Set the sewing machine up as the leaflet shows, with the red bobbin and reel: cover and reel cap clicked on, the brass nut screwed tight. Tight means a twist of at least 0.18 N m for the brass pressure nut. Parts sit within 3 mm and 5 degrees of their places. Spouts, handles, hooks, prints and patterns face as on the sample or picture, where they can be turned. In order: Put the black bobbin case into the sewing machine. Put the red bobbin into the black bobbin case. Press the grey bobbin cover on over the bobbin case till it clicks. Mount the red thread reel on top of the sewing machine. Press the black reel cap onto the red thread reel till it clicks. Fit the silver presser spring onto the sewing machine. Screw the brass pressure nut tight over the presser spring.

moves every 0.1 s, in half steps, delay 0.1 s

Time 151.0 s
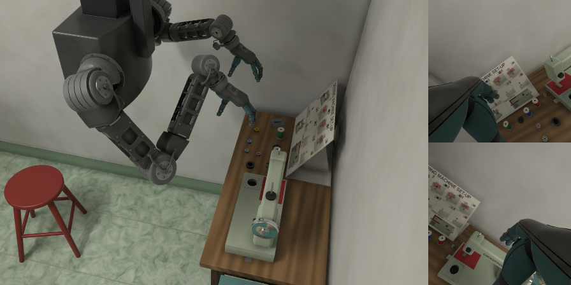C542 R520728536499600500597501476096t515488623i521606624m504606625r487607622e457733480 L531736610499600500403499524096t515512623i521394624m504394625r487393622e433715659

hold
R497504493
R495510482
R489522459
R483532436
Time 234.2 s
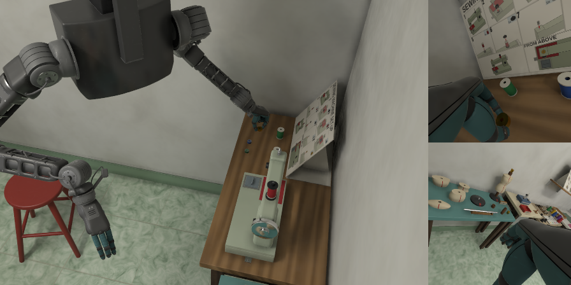C542 R419768438499600500552501415096t515488623i521606624m504606625r487607622e318708480 L556816624501600500411500455009t515471624i516438626m507456564r490458556e465712636

L509428405t503482495m500499499r500499500
L511428404
L510430407e507510495
L508432411498500500500
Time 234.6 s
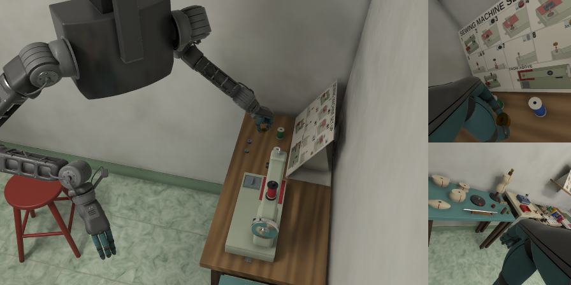C542 R419768438499600500552501415096t515488623i521606624m504606625r487607622e318708480 L557801605501600500411501455010t515471624i516438626m507455563r490457556e463713635

L508438421
L508446433e531506503
L508448433e545502510
L509442425e547512500
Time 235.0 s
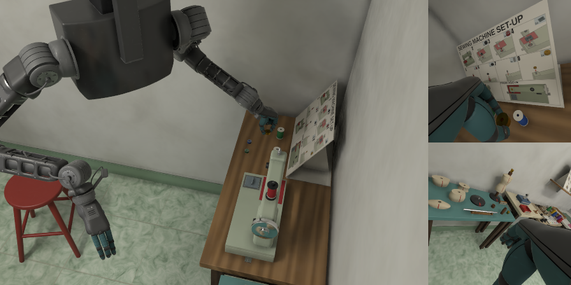C542 R419768438499600500552501415096t515488623i521606624m504606625r487607622e318708480 L559789590501600499411500455010t515471624i516438626m507455563r490457556e467715634

L508434411e530536472
L509430403498500498500e529548456
L509428403
L511428404
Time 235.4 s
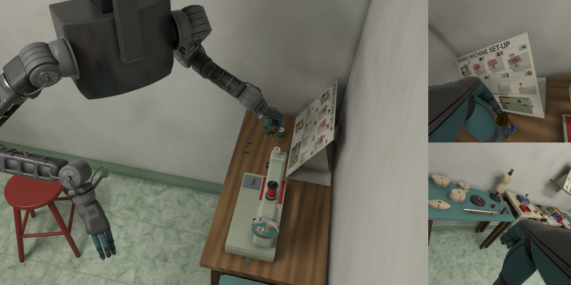C542 R419768438499600500552501415096t515488623i521606624m504606625r487607622e318708480 L560778574501600498411500455010t515471624i516438626m507455563r490457556e474721630

L511430403
L510434399e573546432
L507440403e573538430
L509448415e565530431
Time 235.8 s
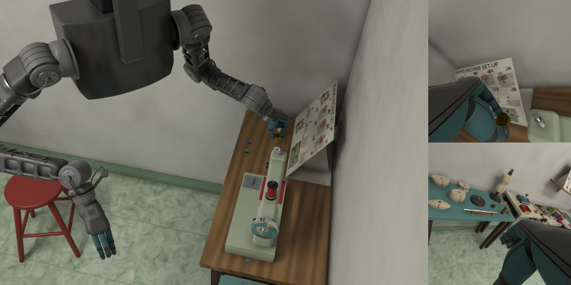C542 R419768438499600500552501415096t515488623i521606624m504606625r487607622e318708480 L562763552502600498411501455010t515471624i516438626m507455563r490457556e486730618

L507466436e545522443
L503488461e526514465
L501500482
hold
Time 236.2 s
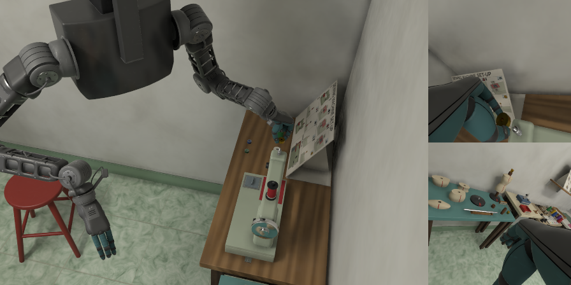C542 R419768438499600500552501415096t515488623i521606624m504606625r487607622e318708480 L563757541502600498411501455010t515471624i516438626m507455563r490457556e496735606

L502500498
hold
hold
L500508500
L498516500
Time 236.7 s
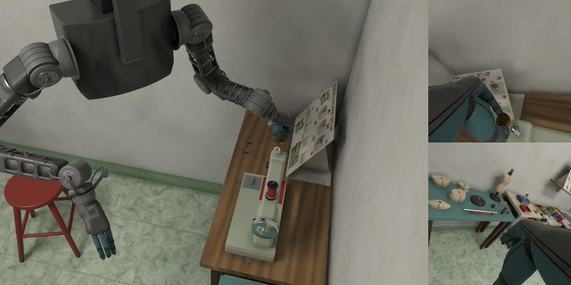C542 R419768438499600500552501415096t515488623i521606624m504606625r487607622e318708480 L564757540502600498411501455010t515471624i516438626m507455563r490457556e496735606

L498524500500500502500
L498526500
L500524500
L500522500
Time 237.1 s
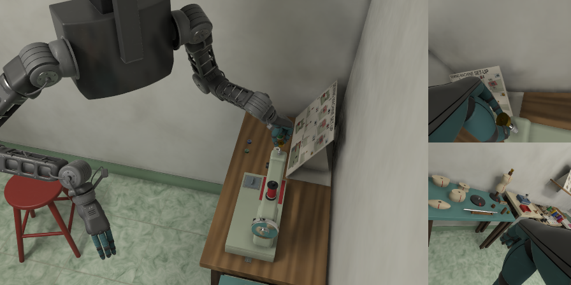C542 R419768438499600500552501415096t515488623i521606624m504606625r487607622e318708480 L563761540501600498411500455010t515471624i516438626m507455563r490457556e495735606

L500518500
L500514500
L500508500
Lt504483495
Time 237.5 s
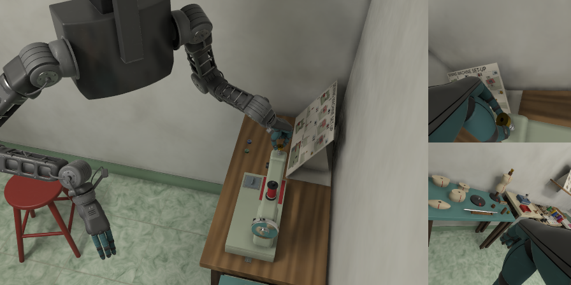C542 R419768438499600500552501415096t515488623i521606624m504606625r487607622e318708480 L563765540501600498411500455010t516471624i516438626m507455563r490457556e494736606

hold
hold
L500502500500520500500
L502500500500544500500
L502500502502574498500e519448592
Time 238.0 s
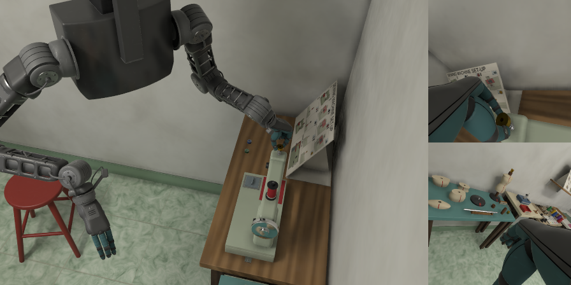C542 R419768438499600500552501415096t515488623i521606624m504606625r487607622e318708480 L563765540501600498409500458010t516471624i516438625m507455563r490457556e494735608

L504500499502596498500
L502500500500610498500t501482495i502516495e540398621
L502500500500614498500
L502500500499614496500
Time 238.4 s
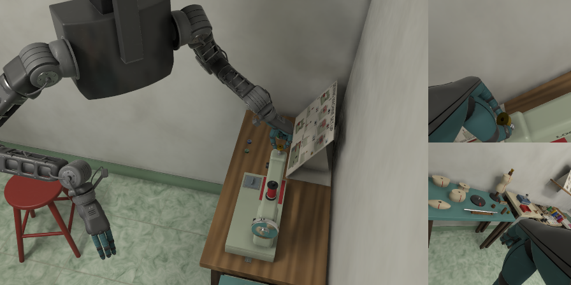C542 R419768438499600500552501415096t515488623i521606624m504606625r487607622e318708480 L564765541500600499401500517010t518472624i516438625m507455563r490457556e499722627

L502500500499610496500e596356568
L502500500500594498500t499483495
L502500498500578498500
L502500498500566498500e575408497
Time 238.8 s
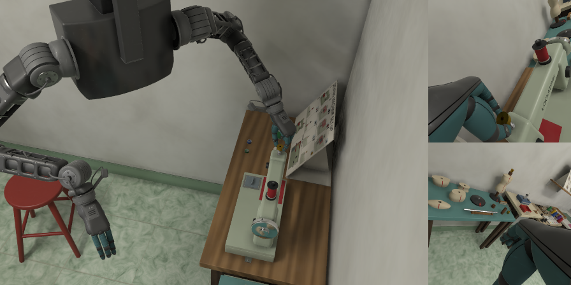C542 R419768438499600500552501415096t515488623i521606624m504606625r487607622e318708480 L564765540501600499438501579009t519470624i515437626m507455563r490457556e516695642

L502500498500564498500t498484495i503519494e553444488
L502500500500564500500e538474483
L502500500500566500500e523502484
L502500500502566498500e511528482
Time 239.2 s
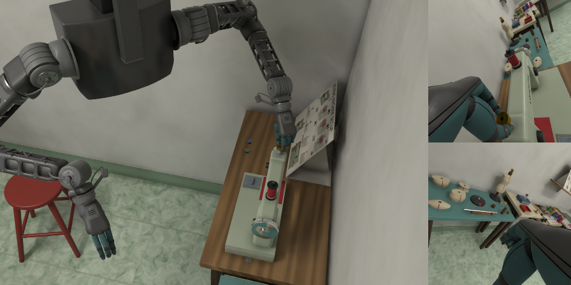C542 R419768438499600500552501415096t515488623i521606624m504606625r487607622e318708480 L564765540501600498479502598009t518470624i515437626m507455563r490457556e527682640

L502500498500560498500e501548482
L500500498500550498500e498548480
L500500500500530500500
hold
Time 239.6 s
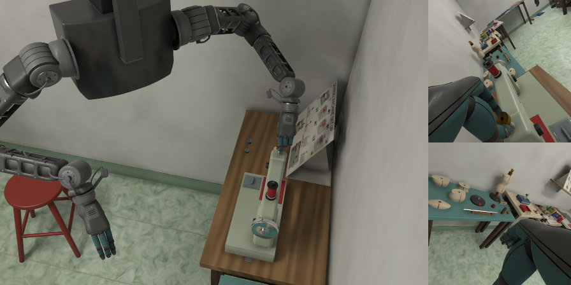C542 R419768438499600500552501415096t515488623i521606624m504606625r487607622e318708480 L564765540501600498519502598009t518470624i515437626m507455563r490457556e529689637

Lt497484495
hold
L502500500500502500500
L502500500500514500500e501516492
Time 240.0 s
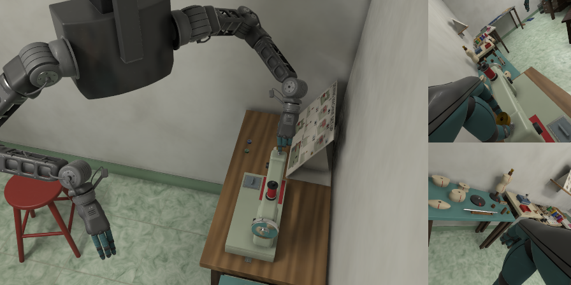C542 R419768438499600500552501415096t515488623i521606624m504606625r487607622e318708480 L564765540501600498524502597009t516470624i515437626m507455563r490457556e529690636

L500502498502532498500e507526482
L497504496502560498500
L497504494502588498500
L497502494502600498500
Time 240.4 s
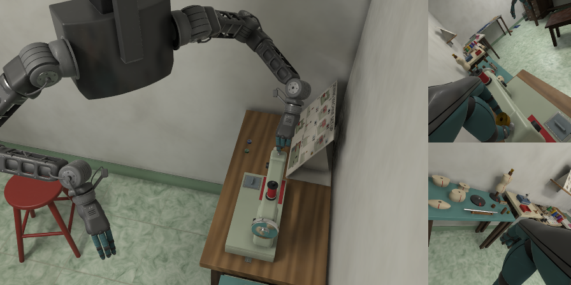C542 R419768438499600500552501415096t515488623i521606624m504606625r487607622e318708480 L563765539501600498544501590010t515471624i515437626m507455563r490457556e531693633

L497502496502598498500
L498502498502594498500
L498502500502590498500e543506435
L498502500502588498500
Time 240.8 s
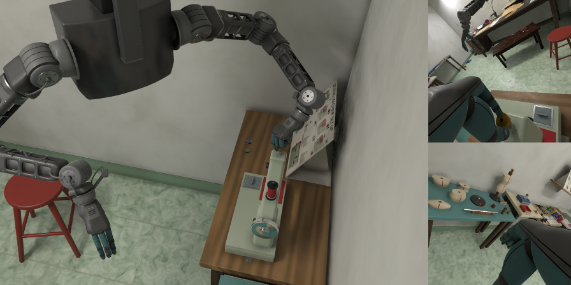C542 R419768438499600500552501415096t515488623i521606624m504606625r487607622e318708480 L563765539501600498590500544010t514472624i515439626m507455563r490457556e546688620

L498504498502594498500t501482495i503517494
L498504498502604498500
L498502498502612498500
L496502499501614496500e521504447
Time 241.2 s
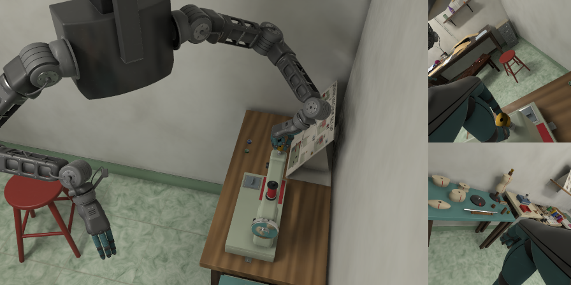C542 R419768438499600500552501415096t515488623i521606624m504606625r487607622e318708480 L563765539501600498598499481010t515471624i515438626m507455563r490457556e550694608

L498502498501602496500e527480457
L500502500502578498500e523476469
L498504498502550500500t500491498i501509498
Lt500501500i500501500
